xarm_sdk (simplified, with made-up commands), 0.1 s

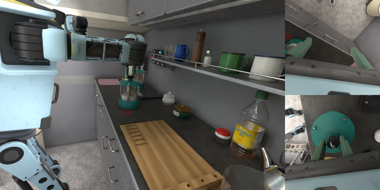R 526 -61 200, 0 0 -100, 100 -5 0, 39. L 310 179 288, 0 0 -100, 0 100 0, 110. Base. Camera -45 -810 402, 64 70 -32, 75 -66 8
right.set_servo_cartesian([525.5, -60.9, 200.4, 179.9, 0.2, 87.3])
right.set_gripper_position(301)
left.set_servo_cartesian([309.6, 179.3, 287.8, -179.8, -0.1, -179.9])
left.set_gripper_position(850)
base.move(0.0, 0.0, 0.0)

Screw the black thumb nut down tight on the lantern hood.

right.set_servo_cartesian([526.4, -61.5, 200.5, 179.9, 0.2, 113.8])
right.set_gripper_position(355)
left.set_servo_cartesian([309.5, 179.4, 287.8, -179.8, -0.1, -179.9])
base.move(0.1, 0.0, 0.0)
